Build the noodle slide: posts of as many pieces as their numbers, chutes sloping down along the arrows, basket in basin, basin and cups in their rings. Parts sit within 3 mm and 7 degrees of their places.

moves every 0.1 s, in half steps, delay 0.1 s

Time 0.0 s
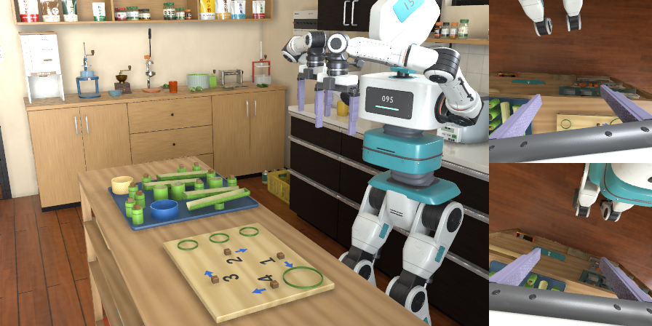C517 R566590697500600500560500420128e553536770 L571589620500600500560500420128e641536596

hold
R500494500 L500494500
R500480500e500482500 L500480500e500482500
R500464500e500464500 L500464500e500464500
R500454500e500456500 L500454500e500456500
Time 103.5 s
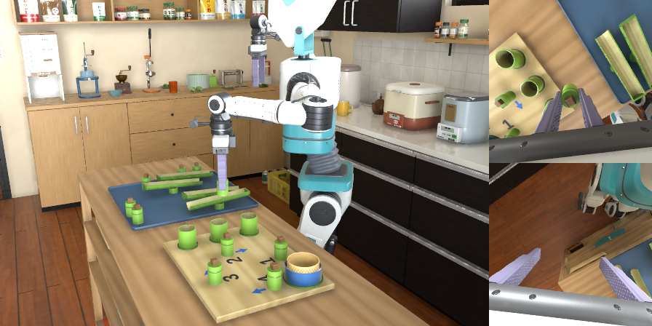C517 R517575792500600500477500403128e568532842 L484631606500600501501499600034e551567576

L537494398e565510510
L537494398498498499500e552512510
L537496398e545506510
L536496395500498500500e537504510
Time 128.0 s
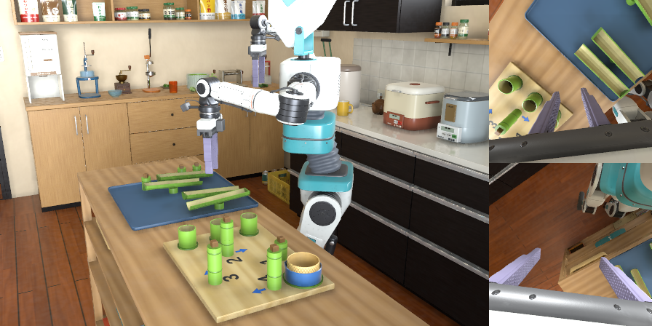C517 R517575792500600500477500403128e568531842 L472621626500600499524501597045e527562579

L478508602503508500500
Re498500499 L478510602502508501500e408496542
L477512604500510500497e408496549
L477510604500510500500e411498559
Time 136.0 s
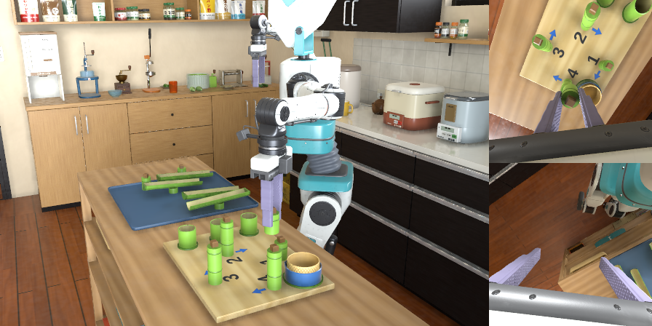C517 R517575792500600500477500403128e568531842 L517621514500600501549499587034e557559577

hold
hold
L500500500500498500500
hold
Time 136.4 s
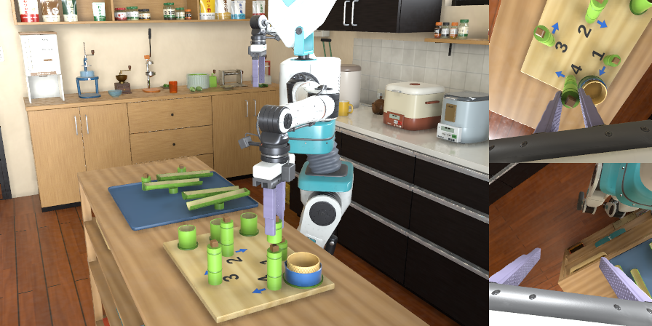C517 R517575792500600500477500403128e568531842 L518624511500600500549500587034e555560576

L499500502
hold
hold
L500508500
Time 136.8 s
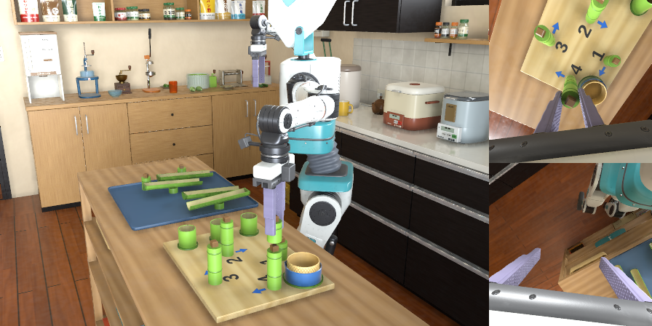C517 R517575792500600500477500403128e568531842 L518624511500600500548500588034e555560576

L500518500
L499520502
L502518501
L500520500
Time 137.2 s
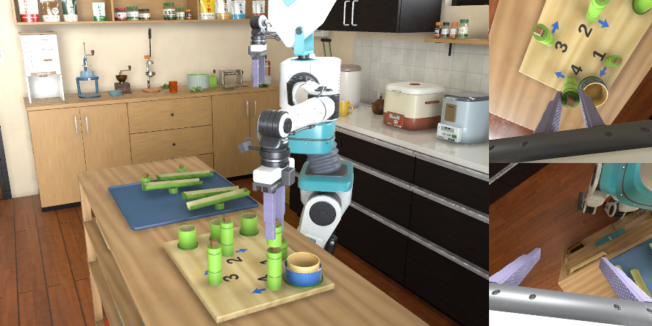C517 R517575792500600500477500403128e568531842 L517627511500600500548500588034e555561576

L500520500
L500512500
hold
hold
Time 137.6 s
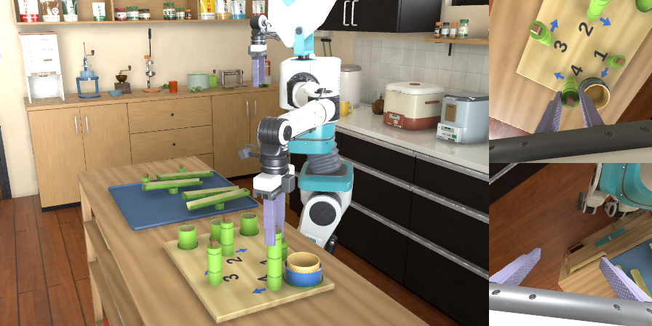C517 R517575792500600500477500403128e568531842 L517631511500600500548500588034e555562576

L500500500500500500511
hold
hold
hold
hold
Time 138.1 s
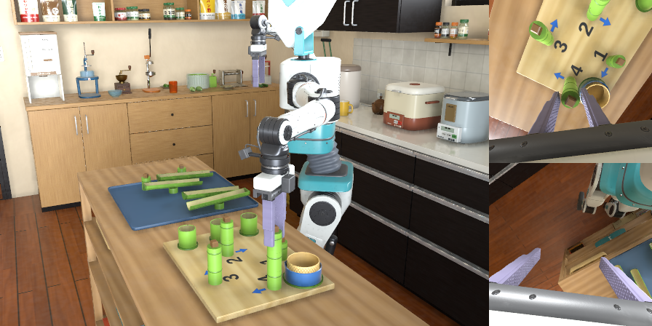C517 R517575792500600500477500403128e568531842 L518631511500600500548500588045e555562576

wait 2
L500468500
L498436503
L482426522500502500500e506484502
L461432544
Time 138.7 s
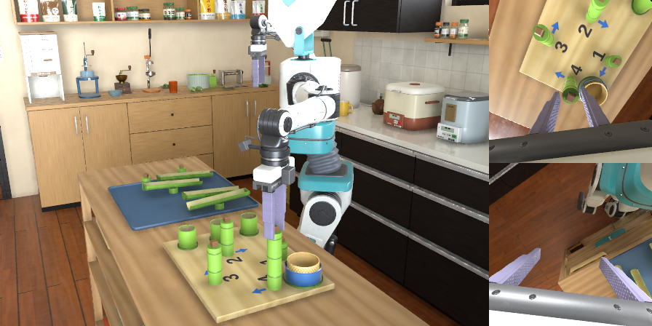C517 R517575792500600500477500403128e568532841 L517622512500600500548500588045e556559576

L444452563502502501500
L437472578502504501500
L432486584500504503500
L431494588503504502500e503508500
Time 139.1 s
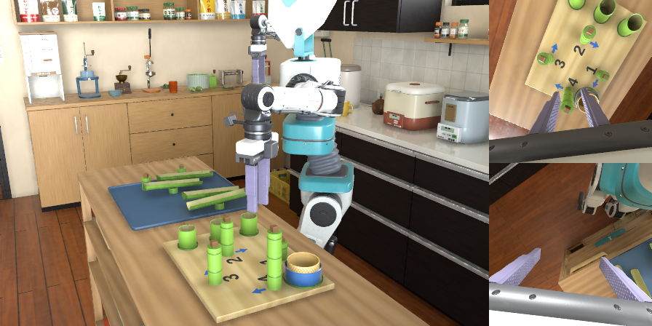C517 R517575792500600500477500403128e568532841 L504612527499600500550500586045e560557577

L433498590e496510499
L434500588503502502500e491508499
L437500590502504504500e485508497
L439502592503504502500
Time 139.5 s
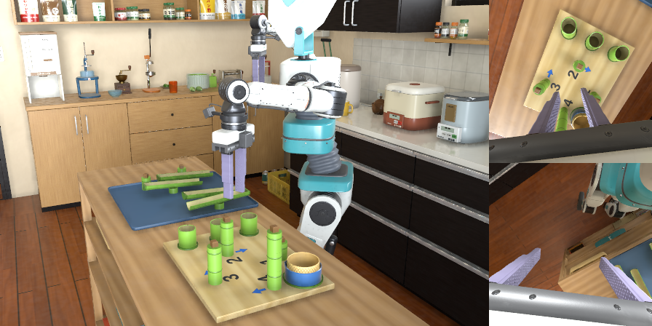C517 R517575792500600500477500403128e568531842 L490612546498600501552500585045e558559577

L440504593503504502500
L440506593503504502500
L443506592503502502500
L447506595503502502500
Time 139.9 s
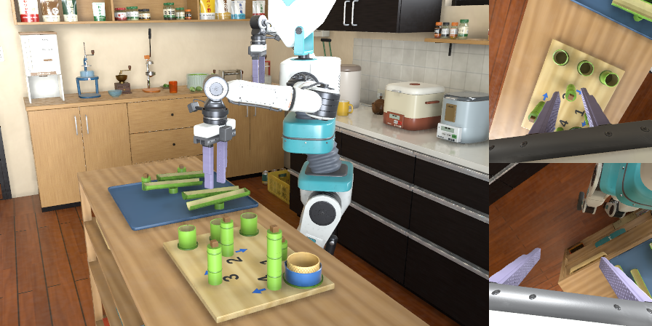C517 R517575792500600500477500403128e568531842 L478613564497600502555500584045e553559576

L448508596503504502500
L450510597502504504500
L451510598502504504500
L454510598
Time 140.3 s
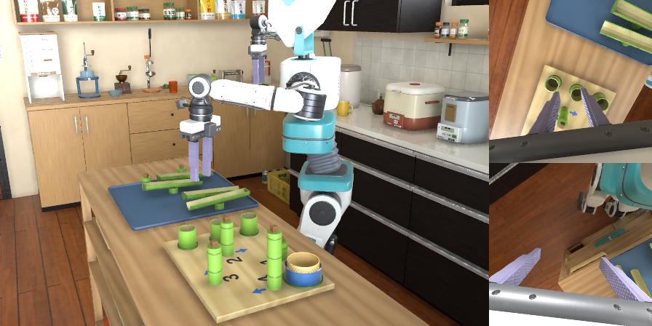C517 R517575792500600500477500403128e568531842 L466614585495600503556500583045e544559576

L456510599502504501500
L457512600503504502500
L460512600503504502500
L462512601
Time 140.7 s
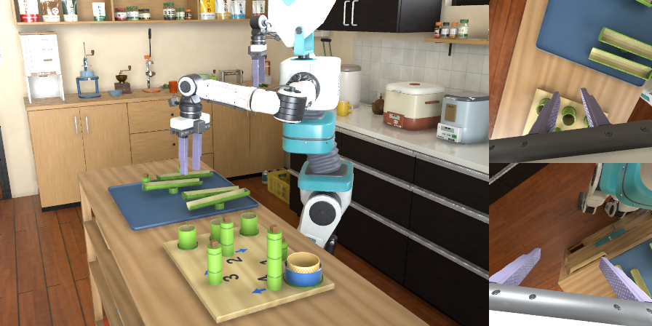C517 R517575792500600500477500403128e568531842 L455617610494600505559500581045e526562579

L463514602503504502500
L466516601
L468516603502502504500e432508532
L469516604502504504497e429504540
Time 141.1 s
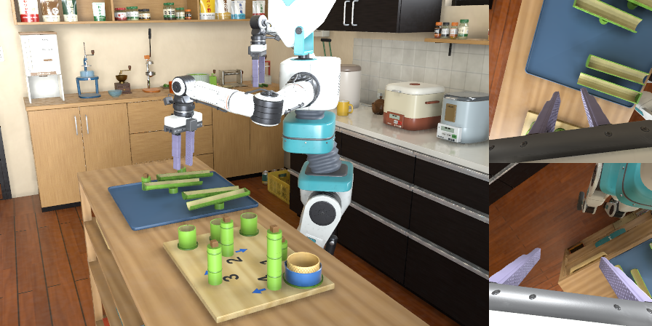C517 R517575792500600500477500403128e568531842 L448620630493600506560500580045e514564584

L472514603
L475516603502504501500
L477518604503504502500
L478520605
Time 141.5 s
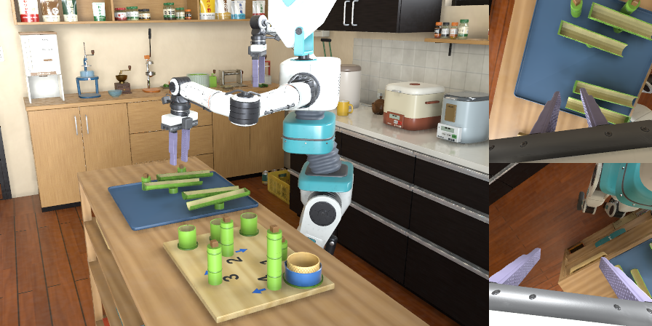C517 R517575792500600500477500403128e568531842 L442623653492599507563500578042e498566594

L480520606502502504500
L483520606502504504500
L484520604503504502500
L487522604503504502500
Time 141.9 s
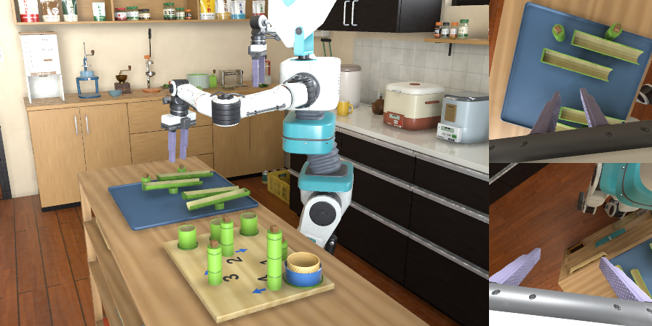C517 R517575792500600500477500403128e568531841 L437628677490599508564500577042e485569609

L488524605
L490524606500504503500
L493526606502504504500
L494530604503504502500e478506582
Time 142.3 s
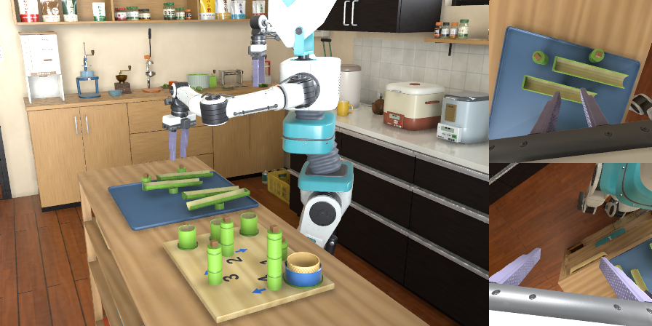C517 R517575792500600500477500403128e568531841 L435633700489599509566500575042e476573627

L495534600503504502500e482510586
L497536594
L500540572502502504500
L499536546
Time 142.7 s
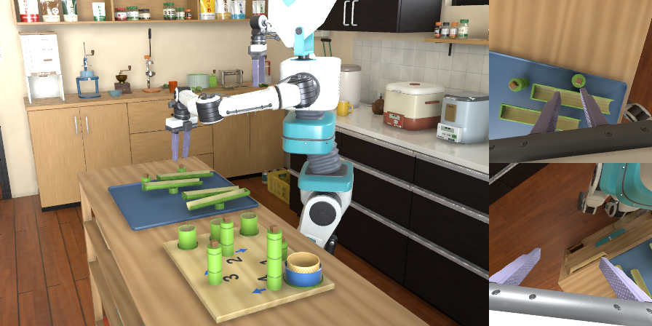C517 R517575792500600500477500403128e568531841 L434642725488599511568500573042e472576649

L500524520
hold
L500500500
hold
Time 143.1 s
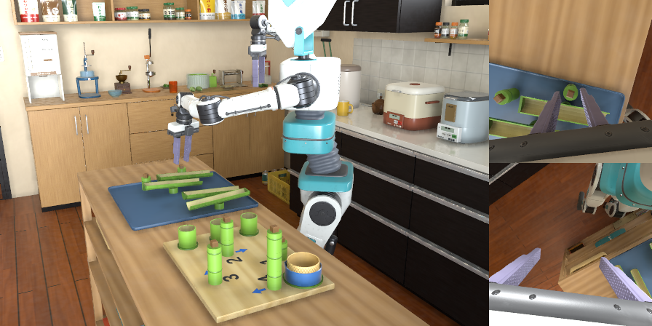C517 R517575792500600500477500403128e568531842 L434646729487599511569500573042e472578652

L500506500
L500538500
L498568499
L498560499
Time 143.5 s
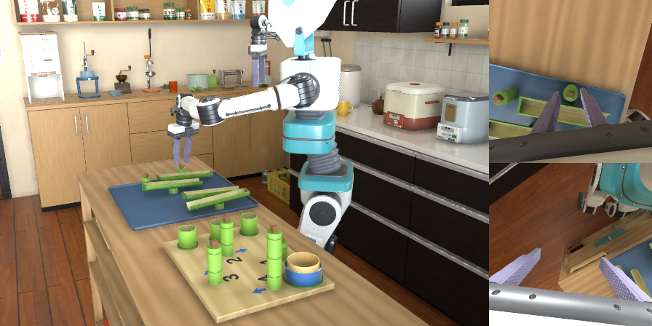C517 R517575792500600500477500403128e568531842 L434649729487598512569500573042e472580652

L500534500500500500485
L500514500
L500506500
hold
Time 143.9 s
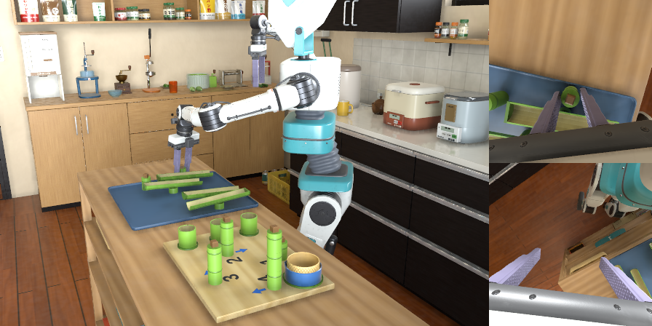C517 R517575792500600500477500403128e568531842 L434658729487599511569500573042e473584653

hold
hold
L500500500500500500492
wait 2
L500468500
L501436496
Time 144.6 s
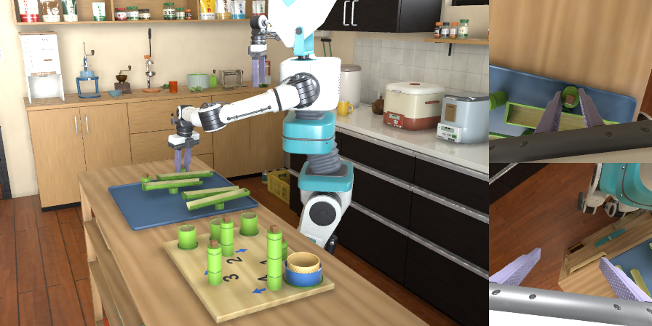C517 R517575792500600500477500403128e568531842 L434658729487599511569500573034e473583653

L504422474500492500500
L512424449501484498500
L515436425501478498500
L518452407498476499500
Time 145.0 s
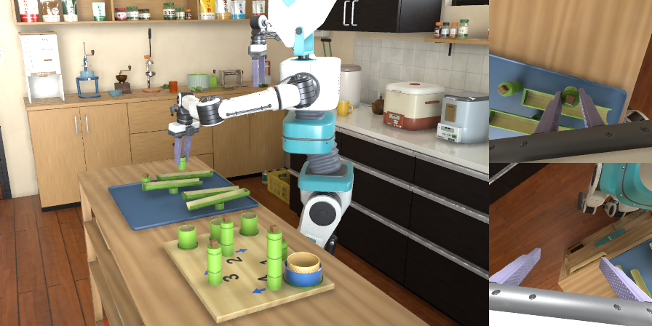C517 R517575792500600500477500403128e568531842 L435641721486598511563500578034e473576641

L521464399498476499500
L523470396500476497500
L523476393500476497500
L523478393498476499500
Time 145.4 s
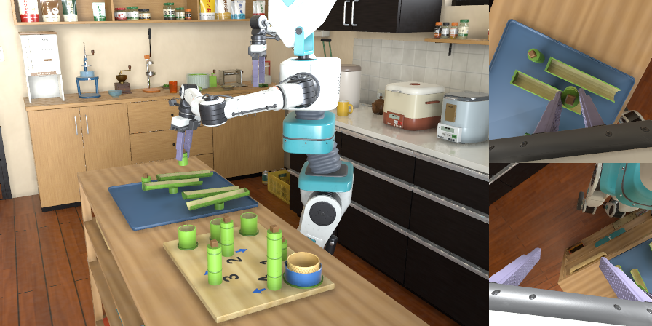C517 R517575792500600500477500403128e568531842 L439634701484598509549500587034e476573625

L523480393498476499500
L522480395498476499500
L523482393498476499500
L524484394498476499500
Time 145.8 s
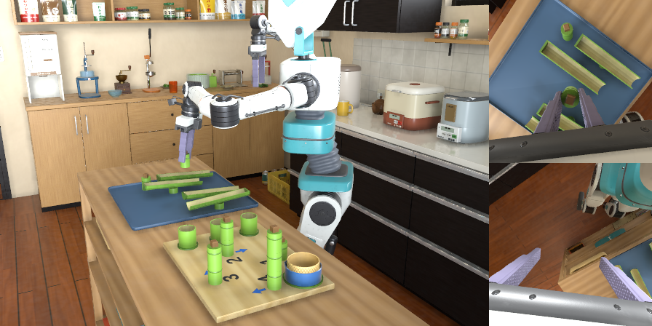C517 R517575792500600500477500403128e568531842 L444629678483598506532500595034e487571606

L524484394500476500500
L523484393501476498500
L523484393498476499500
L523486393498476499500
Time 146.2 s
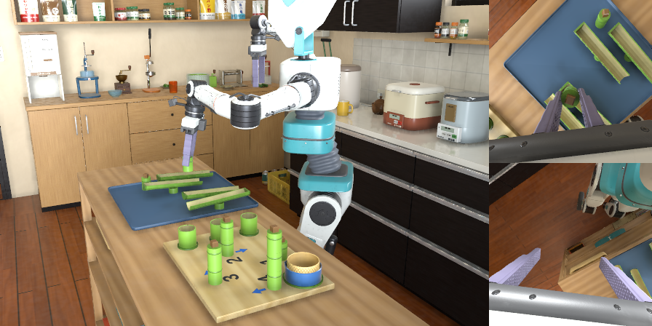C517 R517575792500600500477500403128e568531842 L449625654482598503514499599034e503567590

L523486393498476499500
L523488393498476499500
L523488393498476499500
L523488393500476500500
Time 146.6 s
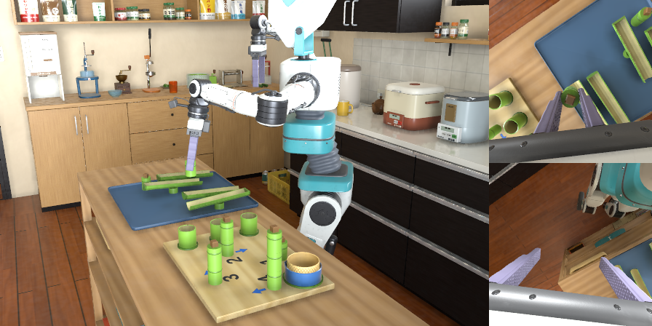C517 R517575792500600500477500403128e568531842 L455622630483598499496500600034e522563581

L523490393500476500500
L524492394498476499500e565490488
L523492393498476499500e560498492
L523490393500476500500
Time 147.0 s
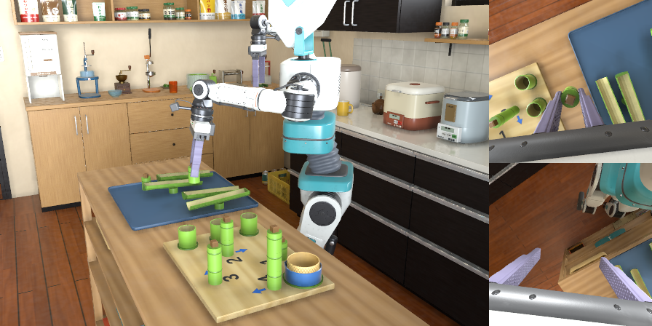C517 R517575792500600500477500403128e568531842 L460620607483599496477500597034e539560577

L523492393500476500500
L523494393497476500500
L523494393497478500500
L524494392498478499500
